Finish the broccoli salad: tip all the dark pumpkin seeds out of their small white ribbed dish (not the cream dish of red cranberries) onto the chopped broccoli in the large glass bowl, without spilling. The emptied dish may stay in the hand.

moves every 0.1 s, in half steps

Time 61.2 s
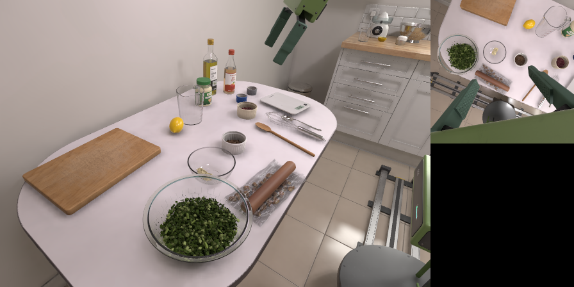C534 R532534404462592510499489599104e653416375

hold
R500508504
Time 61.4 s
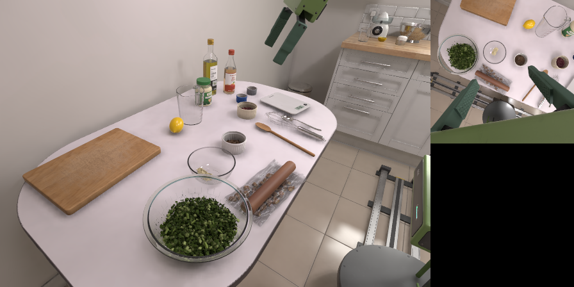C534 R532534404462592510499489599104e653416375

R498520511499496502500
R495540520497492505500
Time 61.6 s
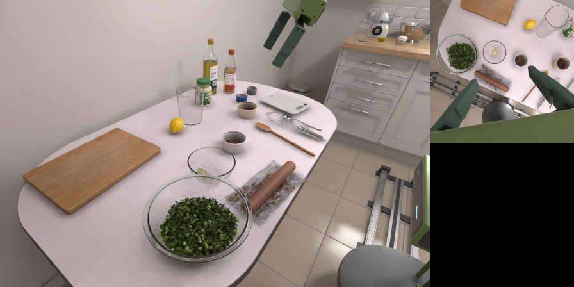C534 R532537406461592509497489599104e652416376

R492560533495490509500
R492568537494490510500
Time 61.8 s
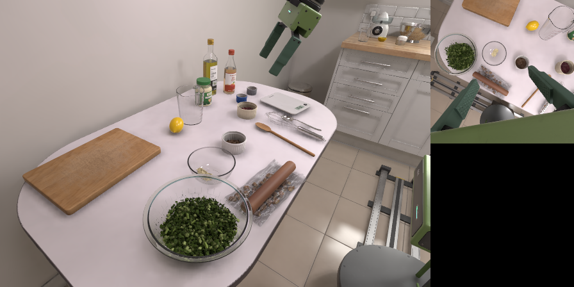C534 R531544410458591505494491599104e648417378

R495560532495490509500
R495552527498492508500
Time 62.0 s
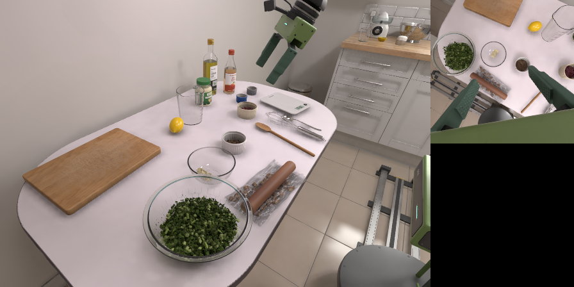C534 R531549412456590503491493599104e643418381

R495550527498492508500
R496550526496492507500
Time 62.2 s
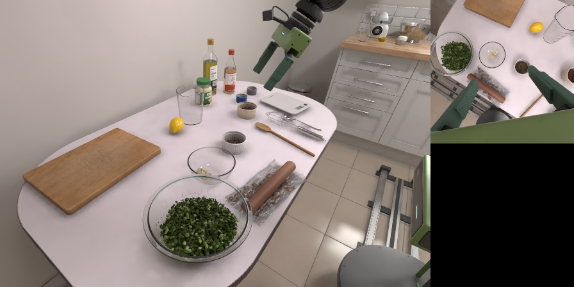C534 R530556416452588500488494599104e639420385

R497546524496492507500
R495546525499492506500
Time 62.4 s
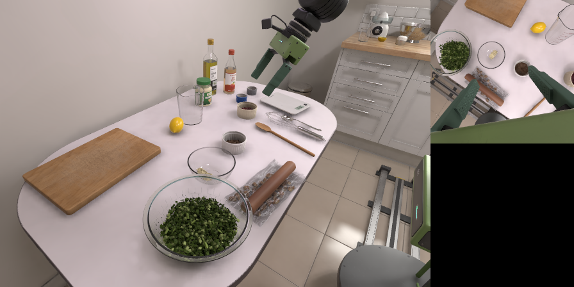C534 R530559418451587498486495599104e635421388

R495546525499492506500
R495546525496492507500
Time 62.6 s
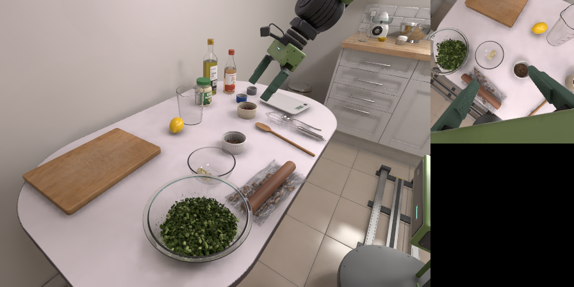C534 R529566421449586495482495598104e631423392

R496548526496492507500
R495550527496492507500
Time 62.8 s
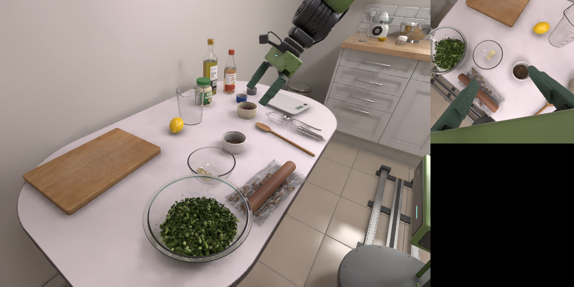C534 R529571424447584492480496598104e626425396

R494558529495490509500
R493566535495488509500
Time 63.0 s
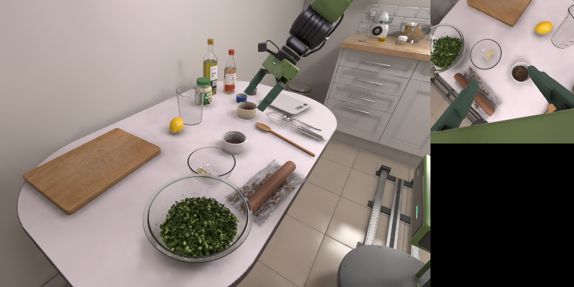C534 R528578427444582488476498597104e621428402

R493574540496488511500
R494580541496486511500
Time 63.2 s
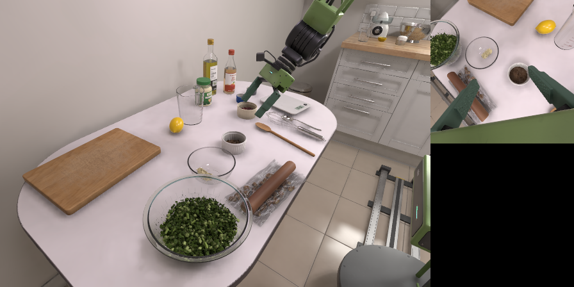C534 R527586432442580484472498596104e614433410

R493586543494486510500
R492588544493486512500
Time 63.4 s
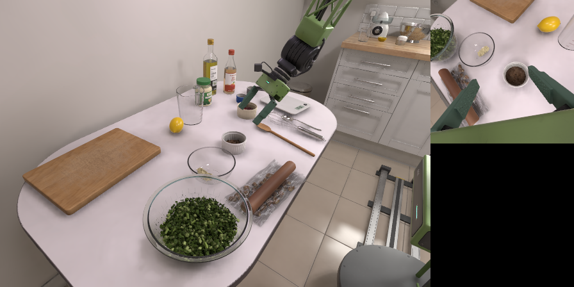C534 R527595436440577479466499594104e606439419

R493584543495486513500
R494582541496486511500
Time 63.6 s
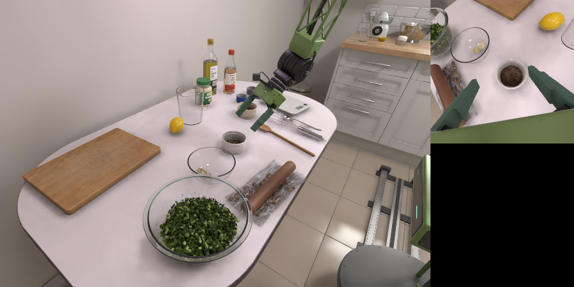C534 R526604441437574474461499592104e600448430

R495568532495488509500
R497548524496492507500
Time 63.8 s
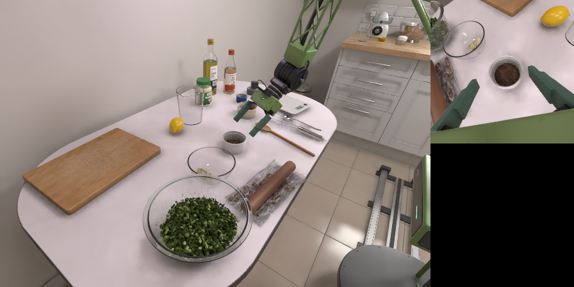C534 R525611444436571470458500591104e594455439

R500524512
R500510504499500502500
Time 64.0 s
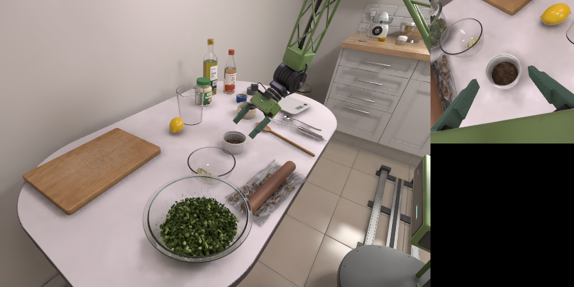C534 R525613445436570469457500590104e593458442

hold
hold
hold
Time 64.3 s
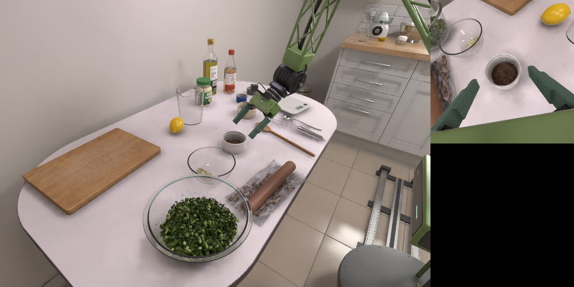C534 R525613445435570469457500590104e592459443

R493512496
R486526492500498500500
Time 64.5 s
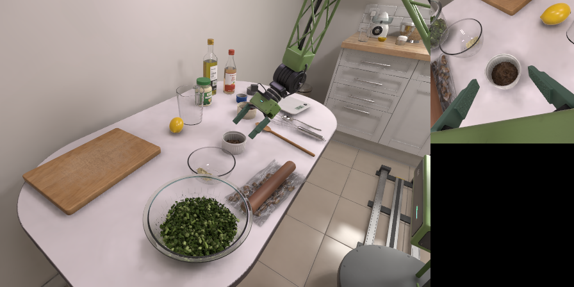C534 R525614445435570469457500590104e592459443

R478544489
R476552490
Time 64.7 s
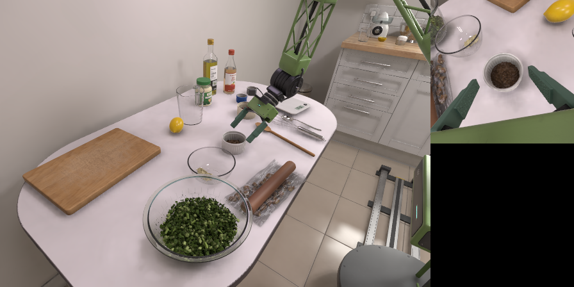C534 R523617444436570469456500590104e588463444

R477552488
R480544490
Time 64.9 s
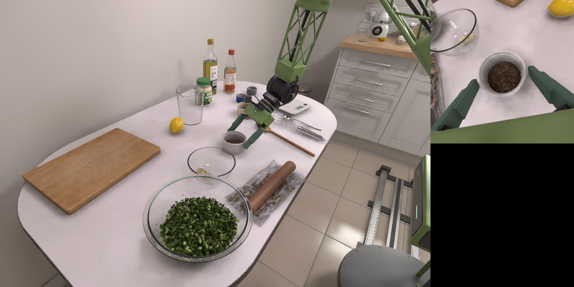C534 R520625443436570469456500590104e583468445

R487530495
R492518498
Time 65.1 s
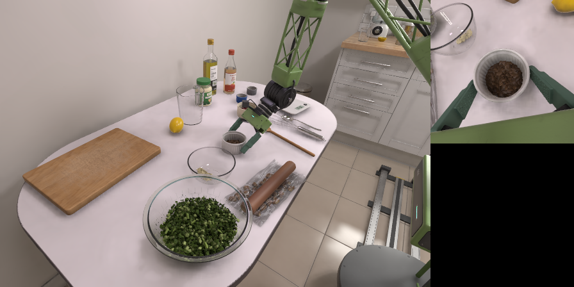C534 R518628442436570469456500590104e579471446

R498508499
hold
